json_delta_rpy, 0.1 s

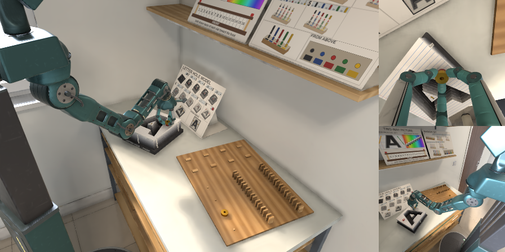R 626 45 947, 0 0 -100, -96 -29 0, 21, tips 0 -18 152, 16 9 151, -17 10 152. Base. Camera -273 -758 1713, 67 49 -55, 60 -80 1

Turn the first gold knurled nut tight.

{"arm": {"grip": 0.05, "thumb": {"thumb_x": 0.0, "thumb_y": -8.1, "thumb_z": 3.1}, "index": {"index_x": 9.1, "index_y": 5.0, "index_z": 5.1}, "middle": {"middle_x": -10.1, "middle_y": 5.0, "middle_z": 5.0}}}
